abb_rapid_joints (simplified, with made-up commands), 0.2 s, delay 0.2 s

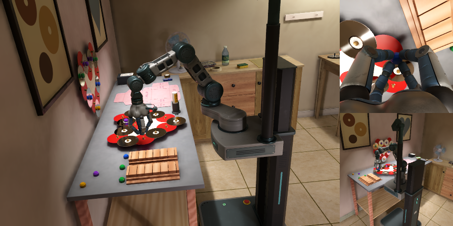R joints 57 -73 24 97 0 59 -2, 541 -26 96, 0 0 -100, 95 32 1, 20, tips 0 -20 157, 21 0 157, 0 19 157, -18 0 157. Torso joints 583. Base. Camera 390 1329 793, -1 -91 -41, -100 5 -9
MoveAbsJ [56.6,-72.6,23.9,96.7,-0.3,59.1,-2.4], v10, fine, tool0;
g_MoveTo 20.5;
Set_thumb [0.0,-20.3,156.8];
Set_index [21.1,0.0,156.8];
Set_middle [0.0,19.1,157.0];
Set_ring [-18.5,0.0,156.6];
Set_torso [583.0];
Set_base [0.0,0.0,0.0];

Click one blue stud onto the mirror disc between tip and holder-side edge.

MoveAbsJ [68.0,-74.9,18.3,110.0,-0.2,51.8,-11.5], v300, fine, tool0;
g_MoveTo 5.6;
Set_thumb [0.0,-11.5,152.7];
Set_index [7.5,0.0,150.0];
Set_middle [1.0,4.3,149.3];
Set_ring [-5.7,0.0,149.9];
Set_base [0.2,0.0,0.0];
